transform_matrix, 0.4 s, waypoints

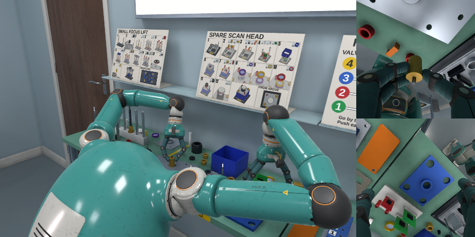R 356 -349 153, 1 0 -100, -69 72 -1, 126, tips 0 -75 146, 12 74 147, -12 74 147. L 365 67 102, -34 -19 -92, 53 -85 -3, 16, tips 0 17 145, 12 -17 147, -12 -16 146. Base. Camera -410 -595 651, 73 59 -34, 63 -77 0
right matrix: -0.720 -0.694 0.008 0.356 -0.694 0.720 -0.002 -0.349 -0.004 -0.007 -1.000 0.153; gripper: 0.126; thumb: 0.000 -0.075 0.146; index: 0.012 0.074 0.147; middle: -0.012 0.074 0.147
left matrix: 0.772 0.534 -0.344 0.365 0.500 -0.845 -0.190 0.067 -0.392 -0.026 -0.919 0.102; gripper: 0.016; thumb: 0.000 0.017 0.145; index: 0.012 -0.017 0.147; middle: -0.012 -0.016 0.146
base: 0.000 0.000 0.000

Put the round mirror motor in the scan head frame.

right matrix: -0.720 -0.694 0.008 0.357 -0.694 0.720 -0.001 -0.349 -0.005 -0.007 -1.000 0.153
left matrix: 0.559 0.791 -0.247 0.401 0.741 -0.611 -0.279 -0.031 -0.372 -0.027 -0.928 0.102; gripper: 0.002; thumb: 0.000 0.004 0.140; index: 0.012 -0.006 0.143; middle: -0.012 -0.006 0.142
